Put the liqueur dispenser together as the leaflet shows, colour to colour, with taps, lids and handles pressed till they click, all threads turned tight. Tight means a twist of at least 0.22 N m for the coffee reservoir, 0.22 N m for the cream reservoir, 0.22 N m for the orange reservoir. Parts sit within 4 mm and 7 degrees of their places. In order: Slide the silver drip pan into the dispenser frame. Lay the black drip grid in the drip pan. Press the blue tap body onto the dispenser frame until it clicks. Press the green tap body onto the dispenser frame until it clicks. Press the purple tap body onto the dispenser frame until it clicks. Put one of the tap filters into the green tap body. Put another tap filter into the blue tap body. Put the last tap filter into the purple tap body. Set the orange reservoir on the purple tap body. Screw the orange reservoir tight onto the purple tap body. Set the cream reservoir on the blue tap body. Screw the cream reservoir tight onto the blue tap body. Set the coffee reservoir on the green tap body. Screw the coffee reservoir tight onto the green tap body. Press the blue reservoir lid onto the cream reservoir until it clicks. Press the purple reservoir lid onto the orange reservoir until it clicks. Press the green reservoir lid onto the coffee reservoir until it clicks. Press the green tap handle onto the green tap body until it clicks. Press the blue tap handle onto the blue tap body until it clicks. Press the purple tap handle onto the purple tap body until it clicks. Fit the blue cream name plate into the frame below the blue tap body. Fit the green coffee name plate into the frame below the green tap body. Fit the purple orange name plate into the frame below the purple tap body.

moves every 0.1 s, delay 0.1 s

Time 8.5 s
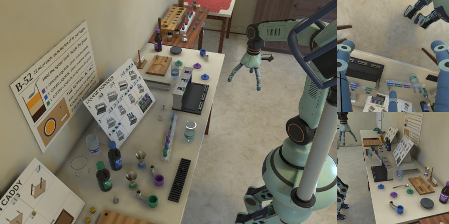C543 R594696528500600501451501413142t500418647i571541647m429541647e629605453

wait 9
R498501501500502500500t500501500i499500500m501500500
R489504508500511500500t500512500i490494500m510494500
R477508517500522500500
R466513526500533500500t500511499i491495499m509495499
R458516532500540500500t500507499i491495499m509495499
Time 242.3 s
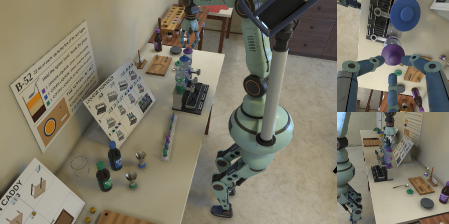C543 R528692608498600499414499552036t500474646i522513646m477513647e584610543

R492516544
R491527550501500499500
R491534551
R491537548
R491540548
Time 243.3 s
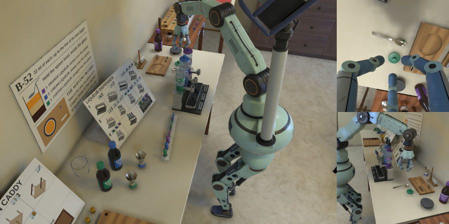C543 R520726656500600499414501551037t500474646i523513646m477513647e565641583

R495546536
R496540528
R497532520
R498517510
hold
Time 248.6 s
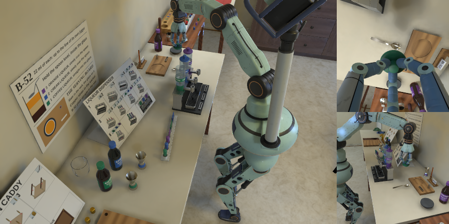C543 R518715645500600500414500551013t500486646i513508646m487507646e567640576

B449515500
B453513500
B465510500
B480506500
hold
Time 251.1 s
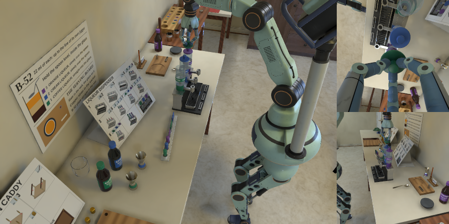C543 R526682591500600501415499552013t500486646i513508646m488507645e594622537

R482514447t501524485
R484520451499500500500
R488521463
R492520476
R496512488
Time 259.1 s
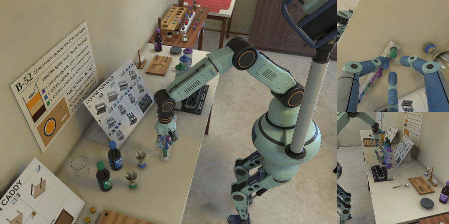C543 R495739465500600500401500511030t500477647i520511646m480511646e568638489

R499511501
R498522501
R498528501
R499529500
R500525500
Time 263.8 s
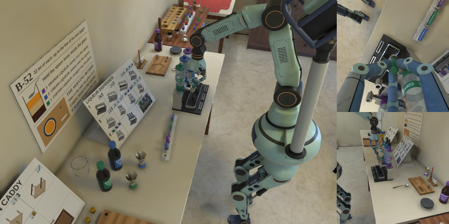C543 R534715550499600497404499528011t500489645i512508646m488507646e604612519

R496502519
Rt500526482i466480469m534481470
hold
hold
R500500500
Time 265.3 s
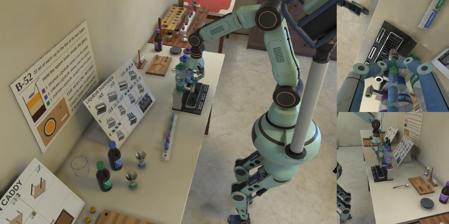C543 R534721559498600500404498528011t500489645i512508646m488508645e601614523

hold
hold
hold
R500506500
R500510500
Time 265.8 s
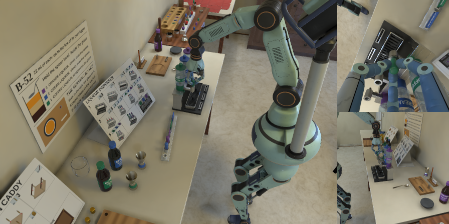C543 R534723559498600500404498528011t500489645i512508646m488508645e599615523

R501513500
R501516500
R500517500
R500518500
Ri466479472m533480473
hold
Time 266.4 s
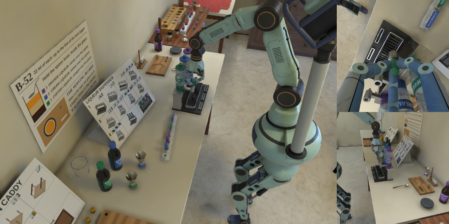C543 R534724559497600501404497528010t500490644i512508644m488508644e599615524

hold
R500510500
R500503500
R500500500
R501497500
R501497500
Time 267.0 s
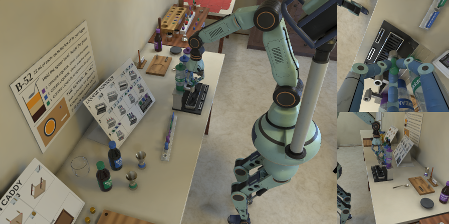C543 R534724560498600500404498528011t500489644i512508645m488508645e599615524

Rt500526482i466479470m533480471
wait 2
Rt500514492i481488488m519489488
Rt500500501i499500500m501500500
Rt500498500i502501500m498501500
Rt500496500i503502500m497502500
Rt500492500i505502500m494503500
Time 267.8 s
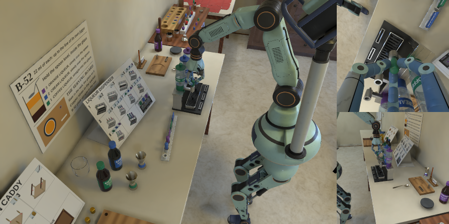C543 R534723559498600500404498528016t500487645i515510646m486509646e599615523

Rt500491501i506502500m493503500
Rm495502501
Rt500496501i502501500
hold
hold
R500490499m501499500
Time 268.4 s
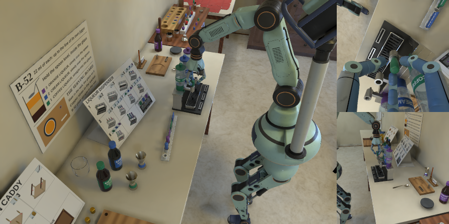C543 R534723559498600500404498528031t500477646i520512646m479512647e600615523

R500480497
R502476487
R503478473500501500500
R498486456500500499500
R491495444500498499500
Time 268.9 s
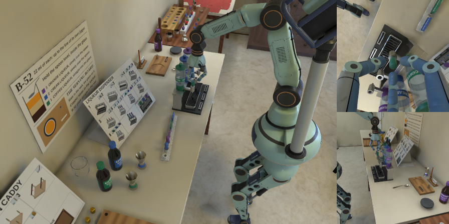C543 R534714554498600500404498528030t500477647i520512646m480512647e605612519

R484503440500497499500
R480509440499496499500
R476513441499495500500
R473516441499495500500
R471518441499496500500
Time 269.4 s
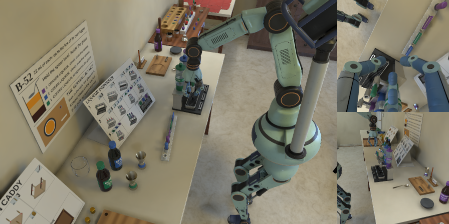C543 R525715522499600501403499523030t500477647i520512646m480511647e602612512

R469520444499496500500
R467522445499495500500
R467525446499496500500
R467528450499497500500
R467530453499497501500
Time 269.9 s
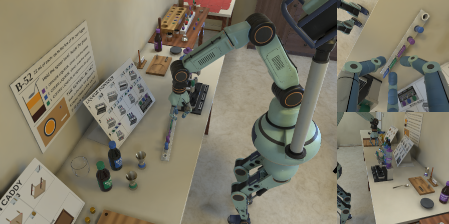C543 R509726492500600501401500515030t500477647i520512646m480511647e584622503

R474528464499497501500
R482524475
R490515487
hold
hold
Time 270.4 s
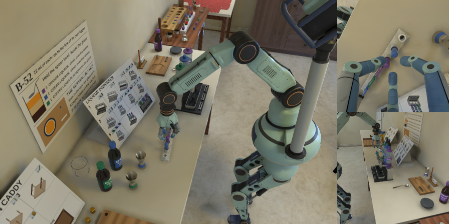C543 R497739475500600500401500511030t500477647i520512646m480511647e570635494

R500500501500499500500
hold
R500501500500500500500
R500502500
R499511500
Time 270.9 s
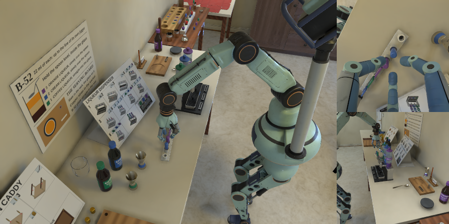C543 R496739475500600500401500510030t500477647i520512646m480511647e570635494

R498522500
R498528500
R499528500
R500523500
R500516500
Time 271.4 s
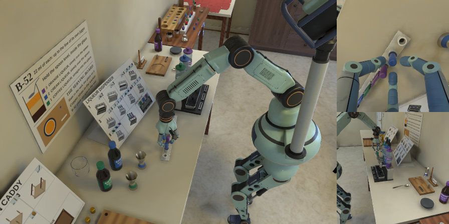C543 R496750475500600500401500511030t500477647i520512646m480511647e566640493

R501508500
hold
R500500500
hold
Rt500505500i496498500m504497500
hold
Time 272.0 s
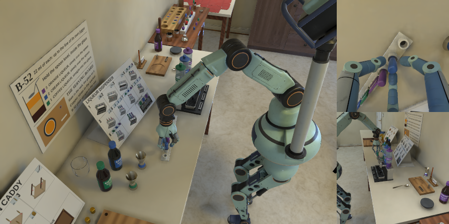C543 R496754475500600500401500511030t500477647i520512646m480511647e564642492

Rt500505500i496497500m504497500
Rt500505500i496497500m505498500
Rt500505500i496497500m505498500
Rt500505500i496498500m505498500
Rt500501500i496498500m501499500
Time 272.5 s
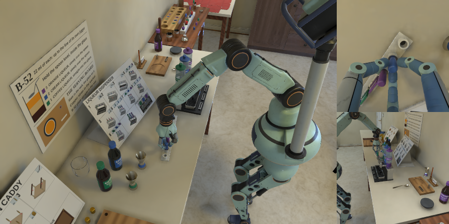C543 R496754475500600500401500511017t500484647i515508647m486508647e564642493

Rt500506497i493496497m508495496
Rt500518490i479488486m522487485
Rt500527482i469482474m533481472
Rt500522487i474485480m527484479
Ri475485481
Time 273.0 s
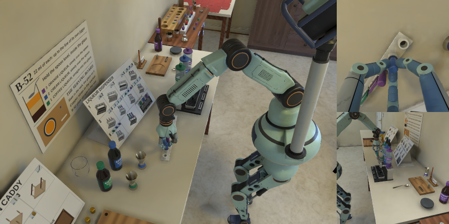C543 R496754475500600500401500511011t500487646i512507646m488507646e564642492

Rt500520488m526484480
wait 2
R500491500
R501481501
R503471502
R507465504
R515460513500501500500
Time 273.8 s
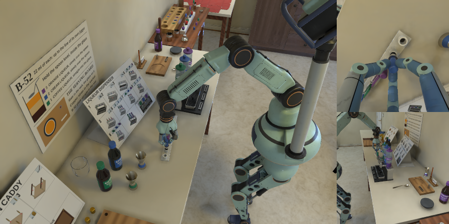C543 R496747475500600500401500511011t500487646i512507646m488507646e567638493

R523458524500502500500
R529461535500502500500t500522487i473484479m528484479
R531467541500502499500t500524485i470482475m531482475
R531473544500502499500t500527482i467481471m534481471
R531478546500502499500t500528481i466480469m535480469
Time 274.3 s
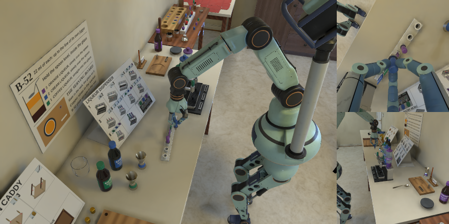C543 R509726490499600500401499513011t500487646i512507646m488507646e584622502

R531481549500502500500
R532483551500503500500
R531485553500503499500
R529488553500502499500
R527489555500502499500
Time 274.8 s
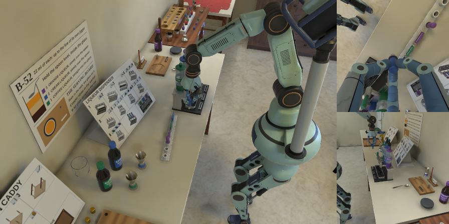C543 R526716516499600499402499518011t500488646i512507646m489507646e603612511

R526490555500503499500
R523492558500503500500
R520494558500503500500
R515495560501503499500
R509498562501503499500
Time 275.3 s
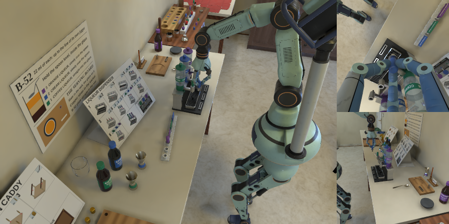C543 R540711546499600497403499522011t500488646i512507646m489507646e611609516

R500504560501503500500
R493509557500502500500
R491512547500502499500
R491513535
R494509519
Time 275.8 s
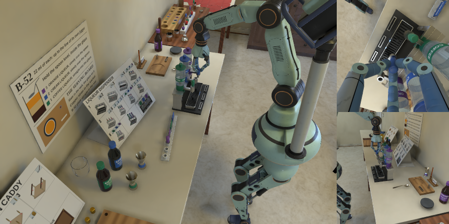C543 R541713576499600496404500527011t500488646i512507646m489507646e603615528

Rt500525483i468481472m532481472
R500500500501500501500t500520488i474485479m526484480
Rt500519489i474485480m526485481
hold
R500501500t500520489
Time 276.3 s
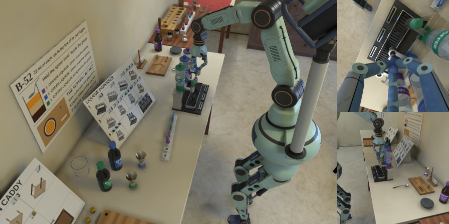C543 R539715580499600497404500527011t500487646i512507646m488507646e600617531

R500503499502500500500
R501505499503500500500
R501506499
R500508499
R500508500
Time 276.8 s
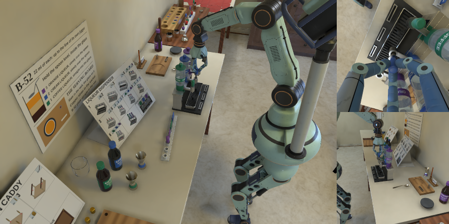C543 R540717580499600500404499527011t500487646i512507646m488507646e600616530

R500508500
R500510500
R500513500
R500509500
R500503500
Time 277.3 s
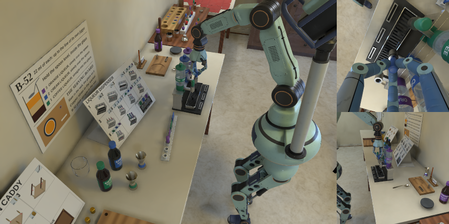C543 R540723580499600500404499527011t500487646i512507646m488507646e598618532

Rt500523486i471483477m529483477
Rt500526483i468482473m532482473
R500503500t500528481i466480469m535480469
R500506500
R500510500
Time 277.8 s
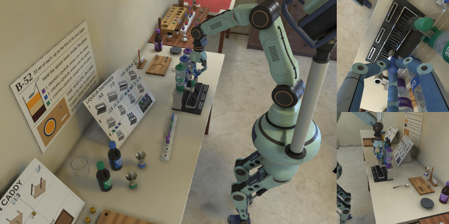C543 R539723580499600500404499527011t500487646i512507645m489507646e598618532

R500513500
R500516500t500528481i466481470
R500517500
R500518500
R500518500
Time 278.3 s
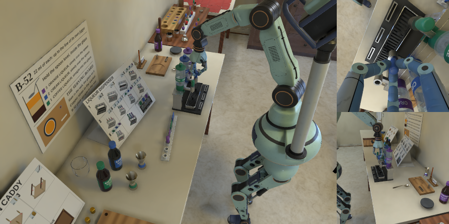C543 R540724580498600501404498527010t500488645i512508645m489507645e598618532

Rt500527482i467480472m534479470
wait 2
R499511500
R499504500
R500500500
R500498500
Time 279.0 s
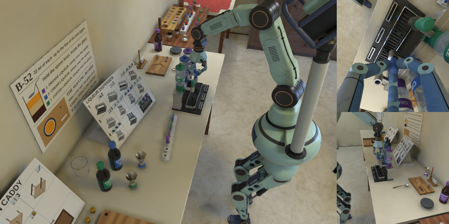C543 R539723580499600500404499527011t500488645i512507645m489507645e598618532

R500497500
Rt500523486i471483478m529482477
Rm529483477
Rt500525484i469482475m532481474
Rt500521488i474485481m526484480
Rt500507497i490494495m510494495
Rt500499500i501500500m499500500
Rt500497500i503502500m497502500
Rt500496499i504502499m496502499
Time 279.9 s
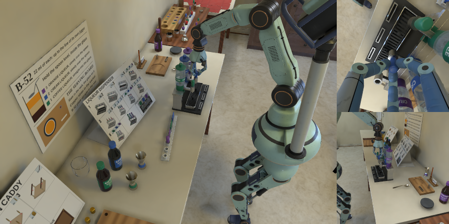C543 R539723580499600500404499527013t500486646i513508646m488508646e598618532

Rt500492500i507504500m493504500
hold
Ri503502501
hold
Rm499500500
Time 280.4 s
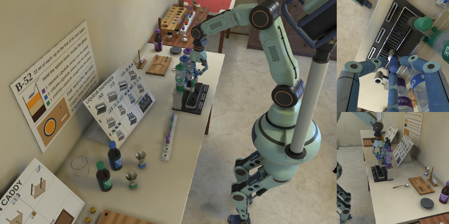C543 R539723580499600500404499527031t500477646i521512646m480512647e598618532

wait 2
R500490500t500502500i497498499m503498499
R501480497t500506498i492495497m508495497
R505476488500499500500t500502500i497498499m504498499
R507478475t500498501i502501501m498501501
R502485459
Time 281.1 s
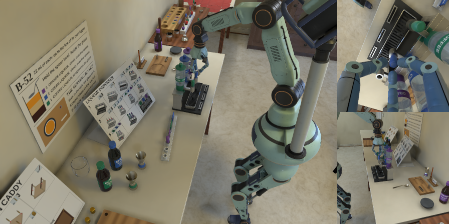C543 R540716578499600500404499527020t500481645i515509645m485509645e602615529

R494493446
R487500439
R483505438
R479509439
R476512441
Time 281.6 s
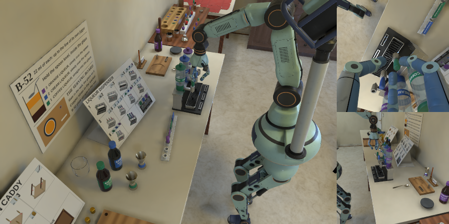C543 R536713550499600501404499526029t500478647i519511646m480511647e607611517

R473514442499500499500
R471515444
R469517444
R467518445
R466521447499501501500
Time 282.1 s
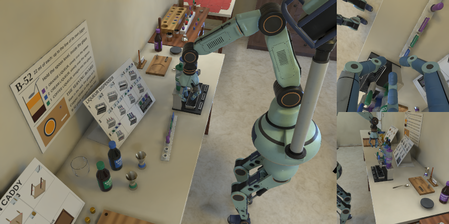C543 R522720519500600501404500527029t500477647i519511646m480511647e597615511

R465523450
R464526451
R467528455
R473527465
R481523476
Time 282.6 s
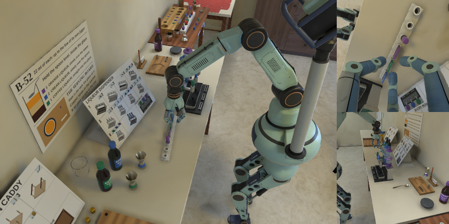C543 R503733492500600500404500527029t500477647i519511646m480511647e578627502

R489514488
R497505496500500500500
hold
hold
R499512501
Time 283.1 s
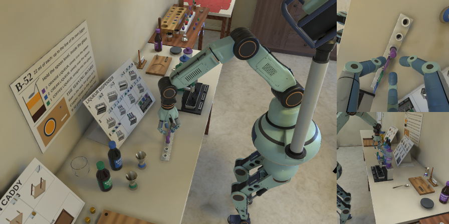C543 R498739485500600500404500527029t500477647i519511646m480511647e572633498

R499523502
R499530502
R500529501
R500524500
R500517500
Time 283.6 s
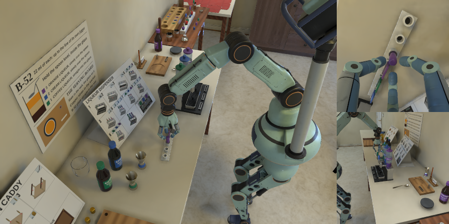C543 R497750486500600500404500527029t500477647i519511646m480511647e567637498

R500508500
hold
R501500500
hold
Rt500505500i496498500m504498500
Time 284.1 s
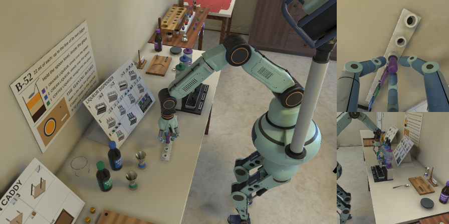C543 R497755486500600500404500527029t500477647i519511646m480511647e566639498

hold
Rt500505500i496498500m504497500
Rt500505500i496498500m504497500
Rt500505500i496498500m504497500
Rt500505500i496498500m505498500
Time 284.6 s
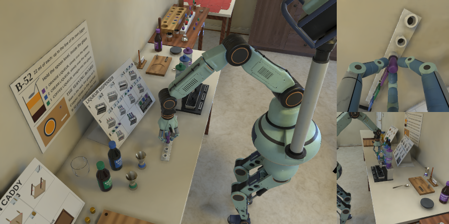C543 R498755486500600500404500527019t500483647i515509646m484509647e566639498

Rt500501500i500499500m505498500
Rt500511494i486492492m514492492
Rt500522486i473484480m527484479
Rt500530479i464479468m535479467
Rm534480469
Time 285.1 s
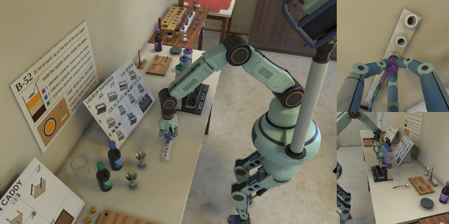C543 R498755486500600500404500527012t500487646i513508646m488507646e566639498

Rm533480470
Ri465480469
Rt500527481
hold
R500499500
R500491500
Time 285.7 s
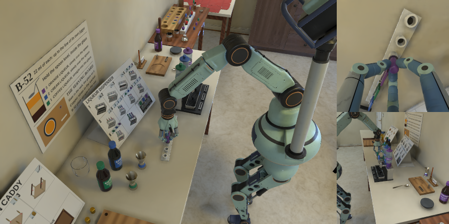C543 R498755486500600500404500527011t500488645i513508646m489507646e566639498

R501480501
R504467506
R510459513
R518454525
R526455535
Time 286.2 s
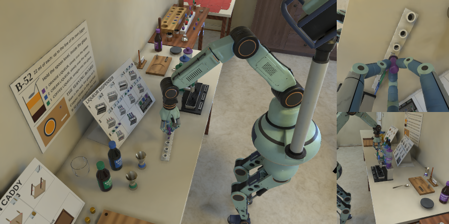C543 R501739490500600500404500527011t500488645i513508646m489507646e572632500

R530458541
R531463545
R531468547
R531471550500500500500
R532475552
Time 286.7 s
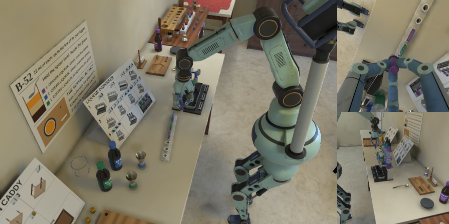C543 R517719513499600500404499527011t500488645i513508646m489507646e592617509

R531478553
R529481555
R529483557
R528486559500500499500
R527489560
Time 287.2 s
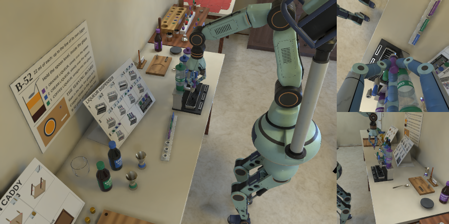C543 R534708542499600499404499527011t500488645i513508646m489507646e608610515

R523493561
R522495563501501500500
R517500564t501527482i464480468m533480469
R513506565
R506515564
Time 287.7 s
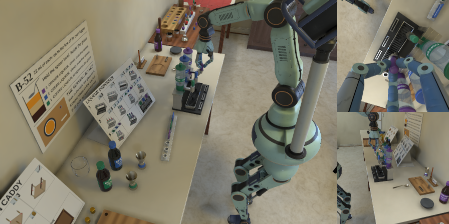C543 R546705575499600499404499528011t500488645i513508646m489507646e609611522

R500522561
R496524547501499500500
R495522534
R497514517
hold
